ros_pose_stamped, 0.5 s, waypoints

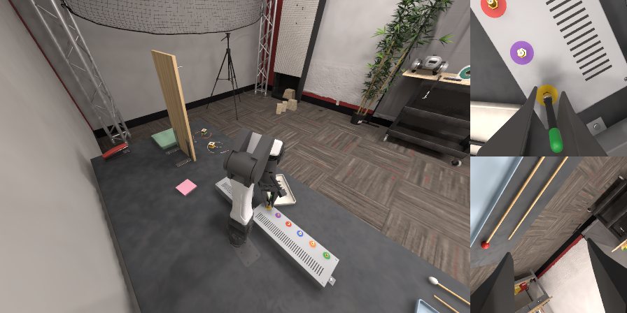R 363 -298 176, 74 4 -67, 37 81 46, 75. L 229 314 64, -18 -27 -95, -84 54 0, 24. Camera -112 70 656, 44 63 -64, 82 -57 0
right_pose: {position: {x: 0.3633, y: -0.2982, z: 0.1761}, orientation: {x: 0.276, y: 0.871, z: 0.144, w: 0.379}}
right_gripper: {position: 0.0750}
left_pose: {position: {x: 0.2289, y: 0.3143, z: 0.0641}, orientation: {x: 0.472, y: -0.866, z: 0.075, w: 0.143}}
left_gripper: {position: 0.0238}

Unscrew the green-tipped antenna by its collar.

right_pose: {position: {x: 0.3634, y: -0.2982, z: 0.1761}, orientation: {x: 0.277, y: 0.871, z: 0.144, w: 0.379}}
left_pose: {position: {x: 0.2299, y: 0.3137, z: 0.0652}, orientation: {x: 0.042, y: -0.986, z: 0.004, w: 0.159}}
